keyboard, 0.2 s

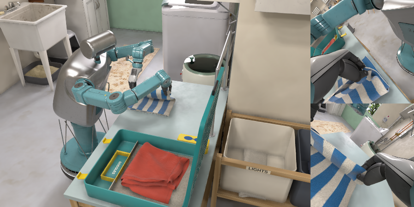R 34 1000 1523, 3 100 9, 32 -9 94, 0, tips 18 43 122, 21 59 126, 4 55 124. L -166 1000 1598, 6 98 17, 32 -17 93, 0, tips 18 -42 123, 21 -57 126, 4 -54 124. Base. Camera 1893, -2 57 82, 100 4 0

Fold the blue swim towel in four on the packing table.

R> a7 f9 s19 i1 L> a6 f9 s19 i1 l1
